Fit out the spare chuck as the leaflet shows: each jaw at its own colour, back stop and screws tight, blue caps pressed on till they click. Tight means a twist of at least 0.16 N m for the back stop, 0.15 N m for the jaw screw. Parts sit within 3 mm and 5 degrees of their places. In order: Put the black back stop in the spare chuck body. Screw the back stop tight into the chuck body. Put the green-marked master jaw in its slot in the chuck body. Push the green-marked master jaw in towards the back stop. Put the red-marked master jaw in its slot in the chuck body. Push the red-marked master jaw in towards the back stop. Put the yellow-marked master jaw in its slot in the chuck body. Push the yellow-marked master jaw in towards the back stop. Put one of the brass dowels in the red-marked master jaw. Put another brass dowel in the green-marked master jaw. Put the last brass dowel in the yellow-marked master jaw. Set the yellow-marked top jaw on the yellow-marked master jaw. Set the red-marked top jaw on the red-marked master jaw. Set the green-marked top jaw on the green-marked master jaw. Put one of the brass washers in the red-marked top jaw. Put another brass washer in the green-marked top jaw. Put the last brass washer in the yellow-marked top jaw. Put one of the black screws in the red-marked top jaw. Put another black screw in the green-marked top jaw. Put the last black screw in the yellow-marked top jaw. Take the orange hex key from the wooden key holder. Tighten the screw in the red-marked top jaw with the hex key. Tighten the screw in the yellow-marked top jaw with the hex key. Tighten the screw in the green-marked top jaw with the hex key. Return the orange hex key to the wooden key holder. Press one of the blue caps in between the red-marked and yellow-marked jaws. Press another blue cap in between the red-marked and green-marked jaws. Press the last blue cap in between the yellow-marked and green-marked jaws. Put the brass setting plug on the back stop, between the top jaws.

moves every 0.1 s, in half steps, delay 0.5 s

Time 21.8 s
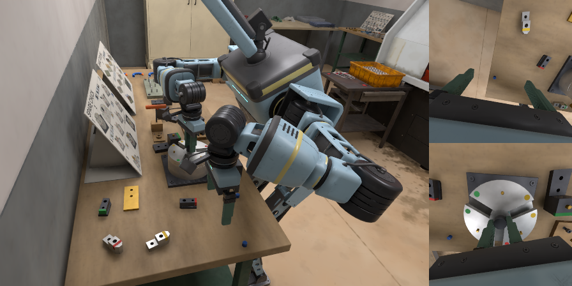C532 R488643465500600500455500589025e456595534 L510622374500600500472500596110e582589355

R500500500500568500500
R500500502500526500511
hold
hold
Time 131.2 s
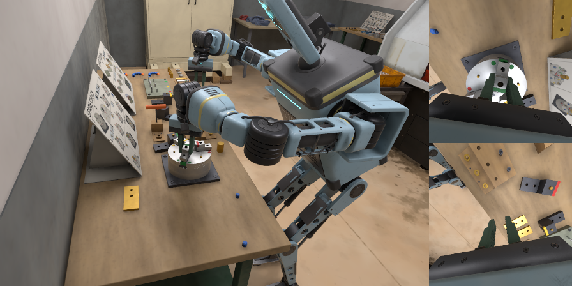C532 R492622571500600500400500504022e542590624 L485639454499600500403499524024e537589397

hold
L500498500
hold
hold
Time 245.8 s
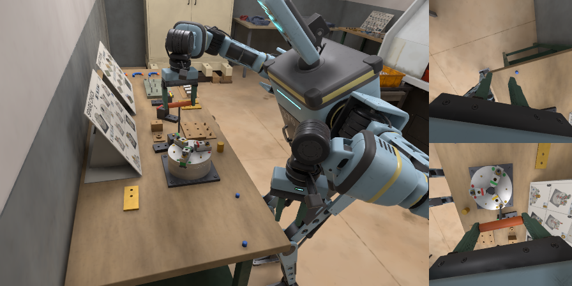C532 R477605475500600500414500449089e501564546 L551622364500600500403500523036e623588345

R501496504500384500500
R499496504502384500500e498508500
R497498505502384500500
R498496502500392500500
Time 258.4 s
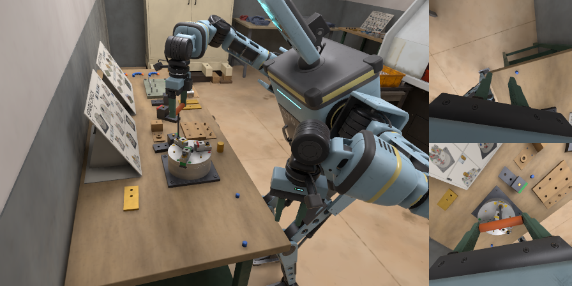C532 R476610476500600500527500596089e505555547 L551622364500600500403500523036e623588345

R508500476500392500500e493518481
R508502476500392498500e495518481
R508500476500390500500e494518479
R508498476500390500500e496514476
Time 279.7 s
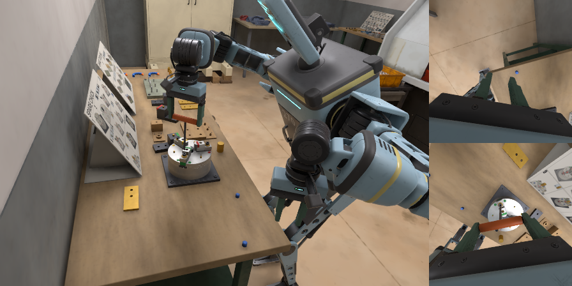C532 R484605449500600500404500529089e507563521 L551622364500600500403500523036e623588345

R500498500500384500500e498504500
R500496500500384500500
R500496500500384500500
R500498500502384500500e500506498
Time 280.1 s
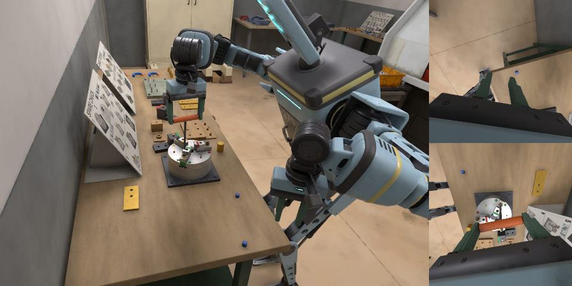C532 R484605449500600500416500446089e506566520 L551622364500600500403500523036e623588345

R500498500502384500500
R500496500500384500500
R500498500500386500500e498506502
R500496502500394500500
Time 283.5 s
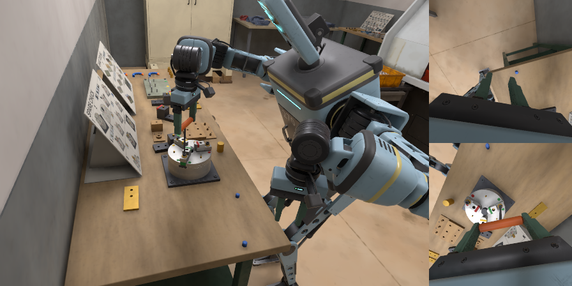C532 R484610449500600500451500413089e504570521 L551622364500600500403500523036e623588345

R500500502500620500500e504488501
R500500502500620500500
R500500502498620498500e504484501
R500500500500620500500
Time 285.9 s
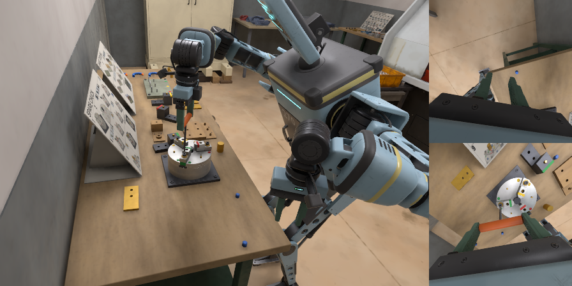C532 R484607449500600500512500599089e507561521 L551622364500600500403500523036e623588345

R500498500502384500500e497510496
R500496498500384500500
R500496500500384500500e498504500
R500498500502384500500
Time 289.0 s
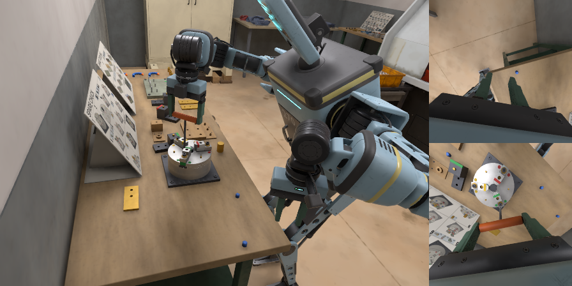C532 R484604449500600500591500457089e505570520 L551622364500600500403500523036e623588345

R500508500500546500500
R500502500500588500500
R500500500498608500500e500494500
R500500500498612500500
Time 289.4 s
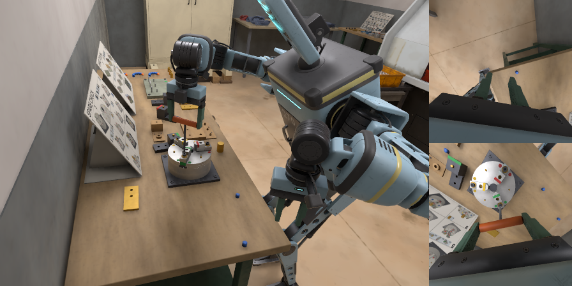C532 R484608448500600500592500461089e504572520 L551622364500600500403500523036e623588345

R500500500498614500500e502488500
R500500500500614498500
R500500500498614498500
R502500500498612500500e501488506
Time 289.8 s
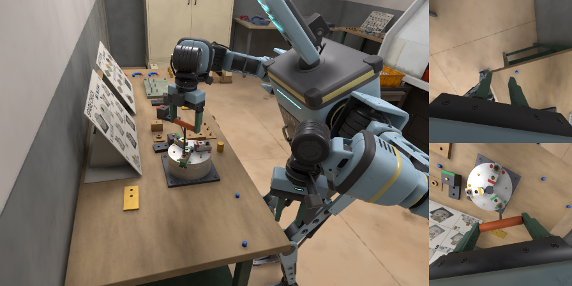C532 R484610448500600500581500441089e503574520 L551622364500600500403500523036e623588345

R502500500500612500500
R500500500500614500500
R500500500500614500500
R500500502500612500500e503490504
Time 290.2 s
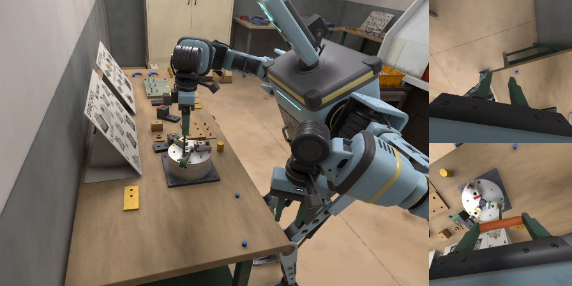C532 R484610449500600500499500400089e504572521 L551622364500600500403500523036e623589345

R500500502498612500500
R500500502500612500500e505486503
R500500500500614498500
R502500500500614500500
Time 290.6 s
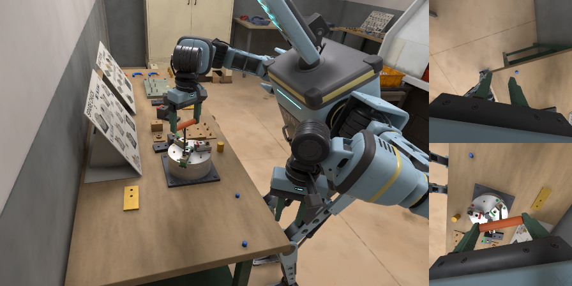C532 R484611448500600500425500434089e504570521 L551622364500600500403500523036e623588345

R502500500500612500500e504488501
R502500500500612500500
R500500500500614500500
R500500500500614500500e506488501
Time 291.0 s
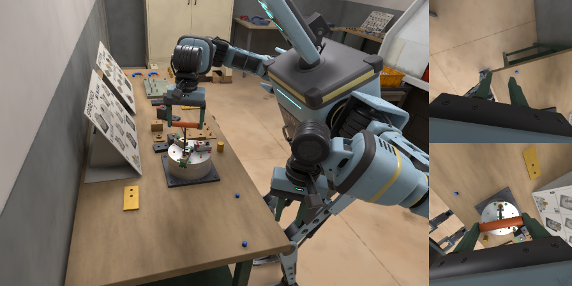C532 R484611449500600500401500512089e504568522 L551622364500600500403500523036e623588345

R500500500498614500500
R500500500498612500500e506482501
R500500500500612500500
R500500500500614500500
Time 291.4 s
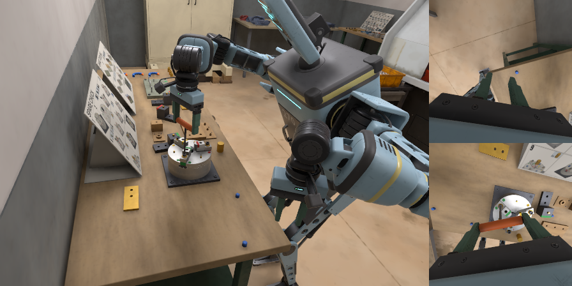C532 R484611449500600500443500582089e505566522 L551622364500600500403500523036e623588345

R500500500500614500500e508484501
R500500500500606500500
R500500500500566500500
hold
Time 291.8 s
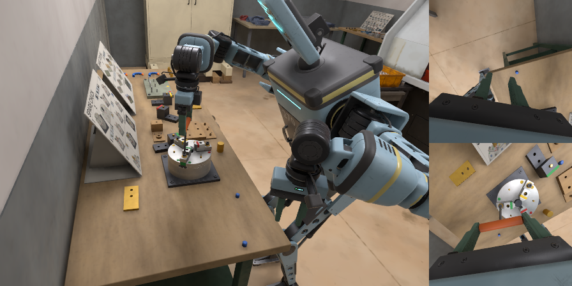C532 R484611448500600500523500597089e506563522 L551622364500600500403500523036e623588345

R500500500500506500500
hold
hold
R500498500500494500500
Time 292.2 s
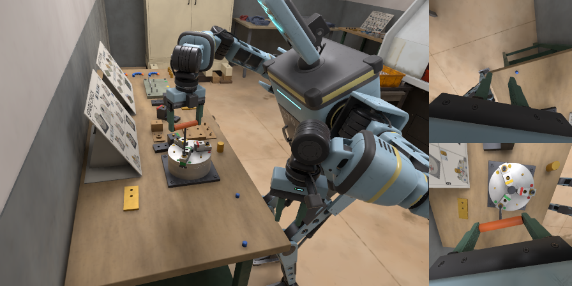C532 R484611448500600500582500557089e508560521 L551622364500600500403500523036e623588345

R500494502500488500500
R500478502500488500500
R497462509502488500500
R486460535502464500500
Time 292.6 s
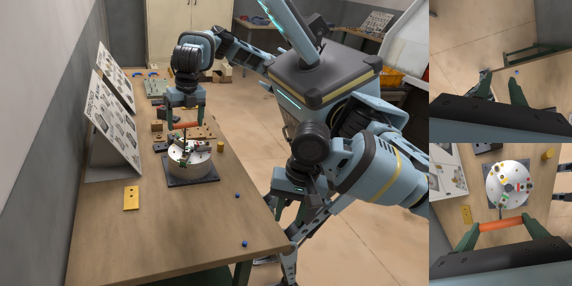C532 R484611448500600500592500540089e508560521 L551622364500600500403500523036e623588345

R471468564500436500500e485488555
R458484585500418498500e479498577
R457500593502408498500e476514583
R458510597502402500500e476522585
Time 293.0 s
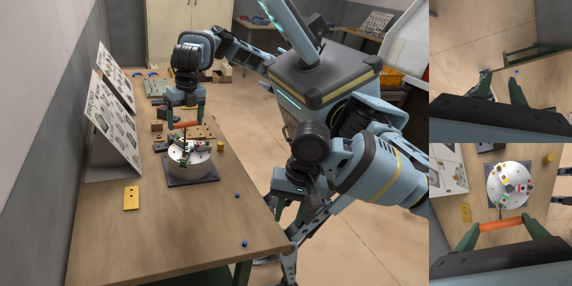C532 R484609449500600499589500546089e508559522 L551622364500600500403500523036e623588345

R456510595502402500500e482524582
R456510595502402498500e487524577
R456512597502402498500e490524573
R456514597502402500500e497522574
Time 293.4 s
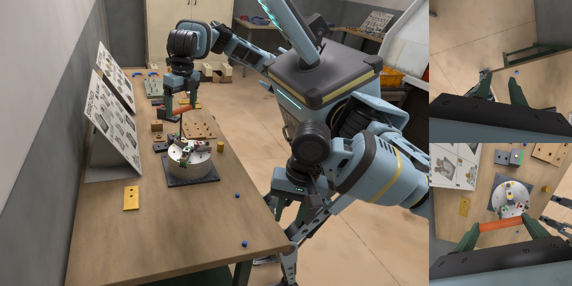C532 R479602460500600500563500578089e506557532 L551622364500600500403500523036e623588345

R456512595502404500500e500522567
R457508593502404500500e503520560
R459510592502406498500e504522556
R459512592502406500500e505522554
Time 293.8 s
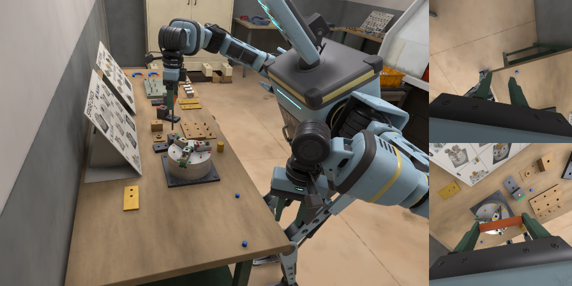C532 R470604481501600500495500600089e501562550 L551622364500600500403500523036e623588345

R457512591502406500500e509518549
R459516590502408500500e508516543
R459522589502410500500e510522543
R468536571502428500500e506524533
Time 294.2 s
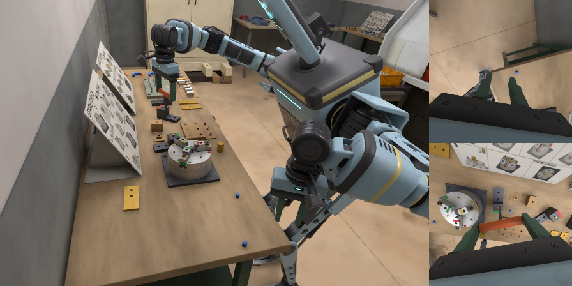C532 R462607499501600500437500578089e501567565 L551622364500600500403500523036e623588345

R479554544502452500500e507528529
R489552520500476500500
R497536507500492500500
R500520500
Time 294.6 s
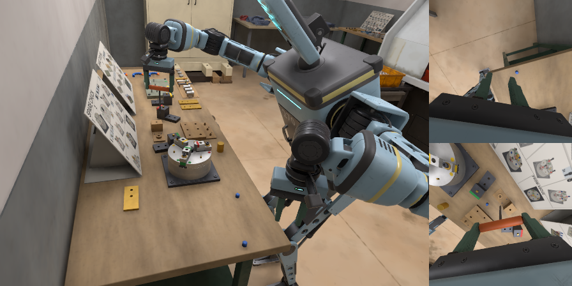C532 R452610522500600501401500511089e503572575 L551622364500600500403500523036e623588345

hold
hold
hold
hold
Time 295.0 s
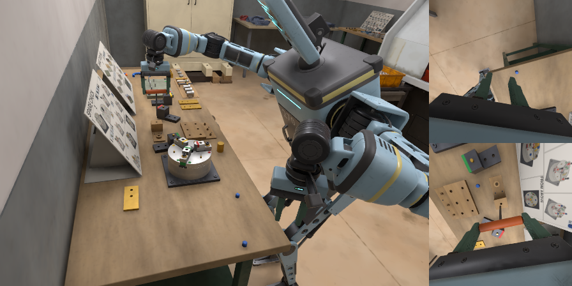C532 R447620533500600501404500473089e504577581 L551622364500600500403500523036e623588345

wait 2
R500510498
R497522496
R497522496
R498516498
R500512500
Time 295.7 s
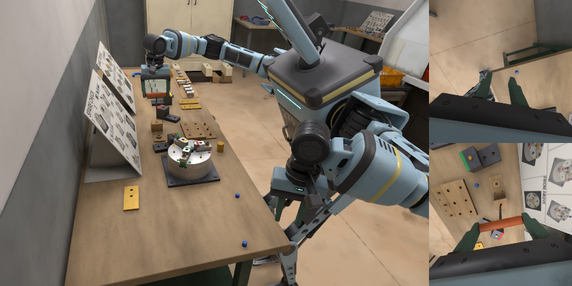C532 R447622533500600502404500472089e504578582 L551622364500600500403500523036e623588345

R500512500
hold
hold
hold
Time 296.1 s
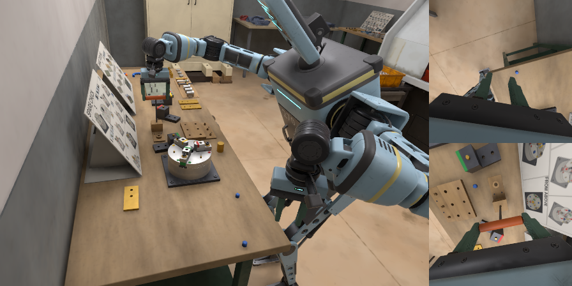C532 R446626532500600502404500472089e503580582 L551622364500600500403500523036e623588345

hold
R500512500
R502526500
R502534500
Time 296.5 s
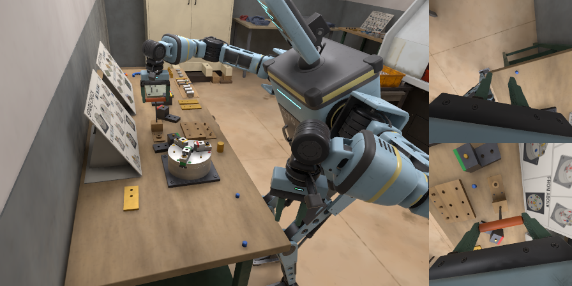C532 R446628532500600502404500472089e503581582 L551622364500600500403500523036e623588345

R500532500
R500524500
R500516500
R502508500
hold
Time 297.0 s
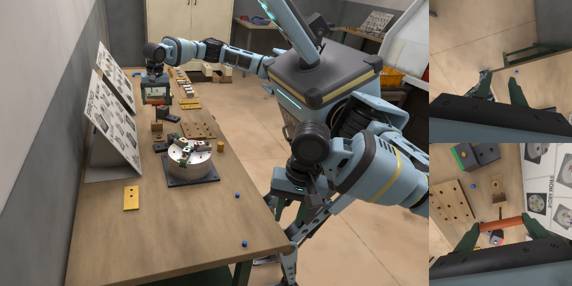C532 R446631532500600502404500472089e503582582 L551622364500600500403500523036e623588345

R500500498
hold
R500500498500500500521
hold
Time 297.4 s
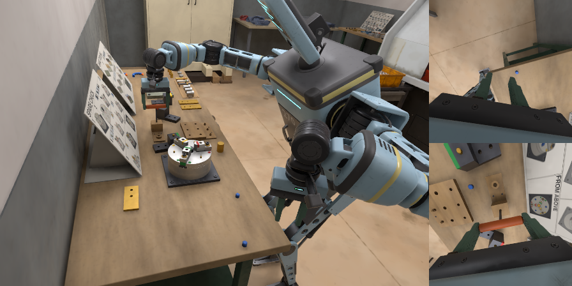C532 R446636532500600502404500472089e503585582 L551622364500600500403500523036e623588345

hold
hold
hold
hold
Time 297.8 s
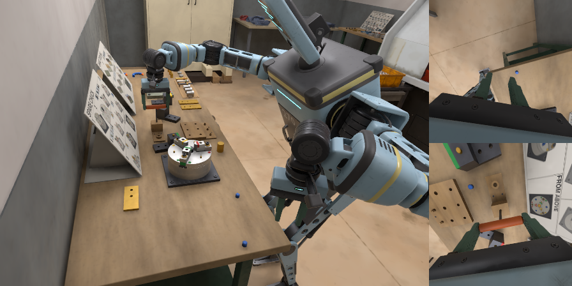C532 R446636532500600502404501472090e503585582 L551622364500600500403500523036e623588345

hold
R500480502e500484498
R502462500500502500500
R511456492500512500500
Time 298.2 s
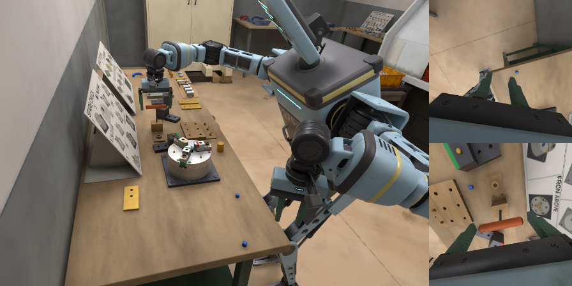C532 R446636532500600502404500472110e503585582 L551622364500600500403500523036e623588345

R526466485500524500500
R544478476498542500500
R559488467498556500460
R559498467498556500460e504494513
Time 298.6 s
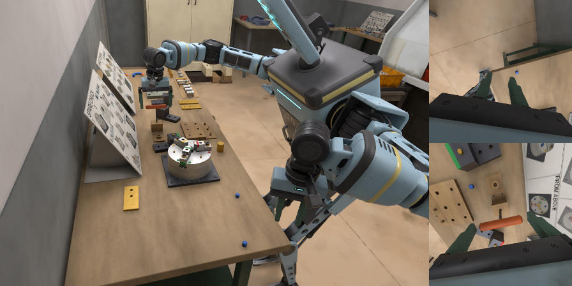C532 R446633532500600502404500472110e503584582 L551622364500600500403500523036e623588345

R554506470498552500460e506492511
R555524468498554500460e504500510 Le498504500
R559546467498556498460e499512506
R546570474498544498466
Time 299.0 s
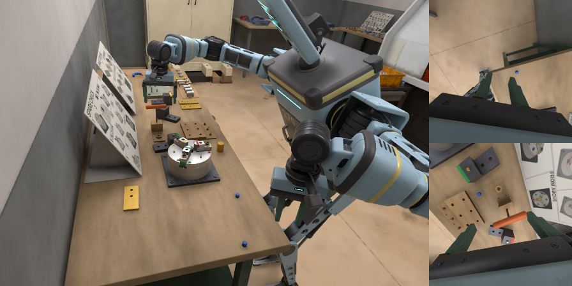C532 R453627528500600501400500496110e504581584 L551622364500600500403500523036e623588345

R525584483498528500500
R511596494
R504588499
R502570500e497526496
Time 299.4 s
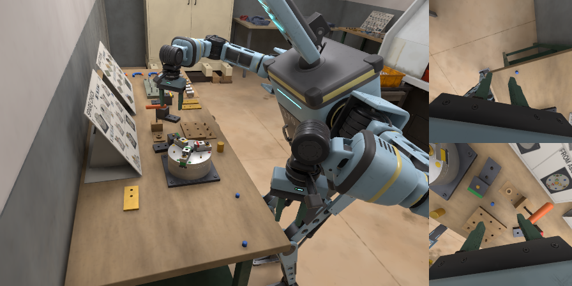C532 R466631521500600501407500536070e506580586 L551623364500600500403500523036e623588345

R500548500e500514500
R500524500
hold
R500500500
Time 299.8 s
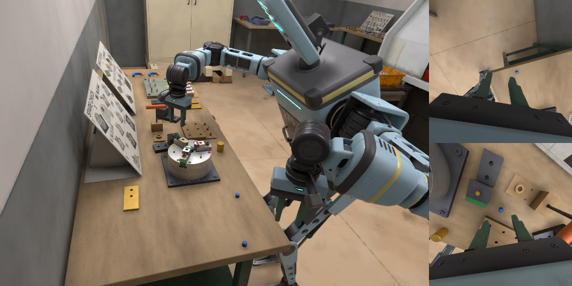C532 R471649518500600500414500552040e505587586 L551622364500600500403500523036e623588345

hold
hold
hold
hold
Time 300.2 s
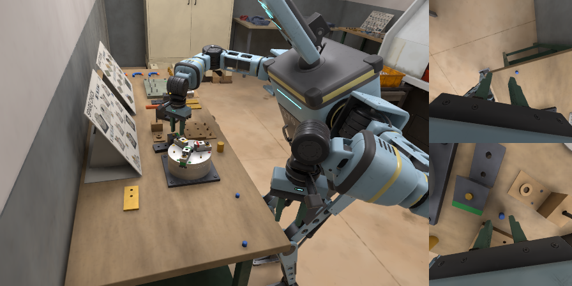C532 R471658518500600500414500552036e505591586 L551622364500600500403500523036e623588345

R496514499
R492528499
R494532499
R498524500
hold
R500504500
R500500500
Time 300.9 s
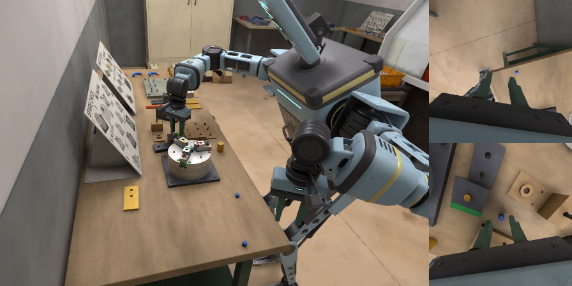C532 R470660518500600500414500552036e504592586 L551622364500600500403500523036e623588345

R500500500500502500464
hold
R500500500500500500500
hold
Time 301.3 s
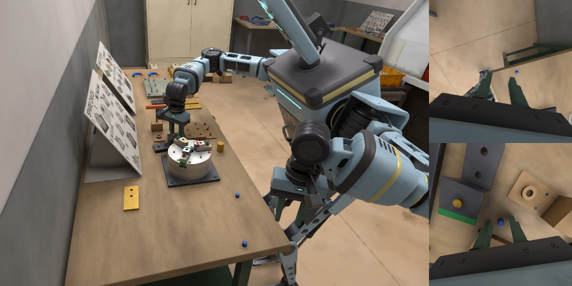C532 R470664518500600500414500552036e504594585 L551622364500600500403500523036e623588345

hold
hold
hold
hold
R500480500
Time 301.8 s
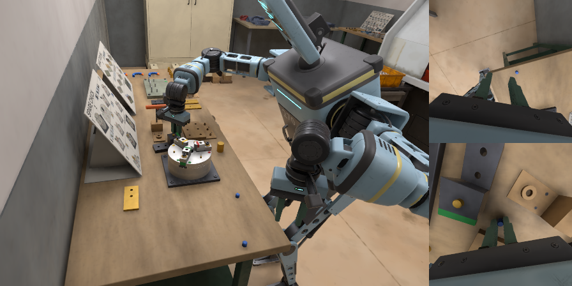C532 R470664518500600500415500552013e504594585 L551622364500600500403500523036e623588345

R500456500
R503430493
R509416482e499458496
R518414464
R529422448
R539440432
R543454421e482474444
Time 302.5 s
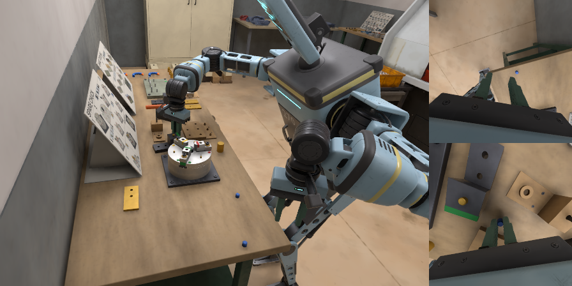C532 R470659518500600500415500552013e504592586 L551622364500600500403500523036e623588345

R548466416e483474436
R550470414e484476432
R549472412e487480427
R546484417e490488431
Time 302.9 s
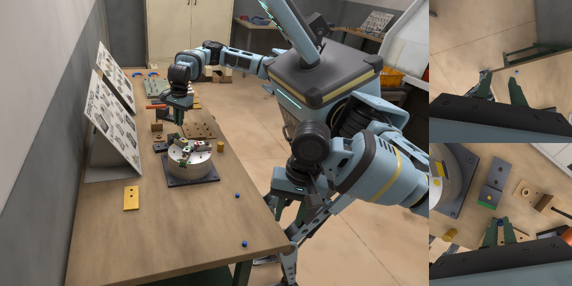C532 R474642511500600500415500552013e503584582 L551622364500600500403500523036e623588345

R537508435e492500445
R525532457498500500500e493510463
R511536480
R503526495
